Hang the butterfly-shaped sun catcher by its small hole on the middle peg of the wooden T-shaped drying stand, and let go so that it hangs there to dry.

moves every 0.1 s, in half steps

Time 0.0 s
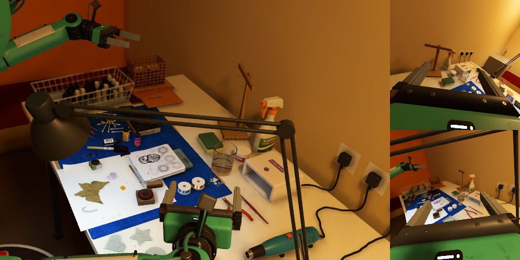C532 R518623395513507599599491488110e418632344 L461624576598507482483486403110e334645534

R497498499 L497498499
L505504492504500502500
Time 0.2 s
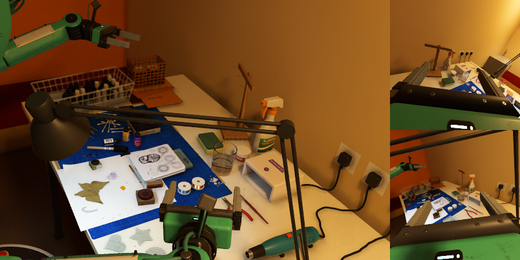C532 R518623395513507599599491488110e418632343 L461624576598507482483486402110e334645534

L512510482511502502496
L525520469519506504500
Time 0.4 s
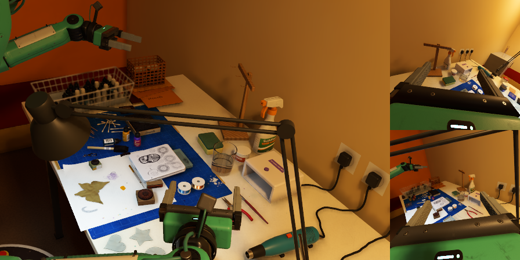C532 R517623395513507599599491488110e418632343 L463626574598509481482491402106e334645534

L537530454527508509497
L545540440534510512500
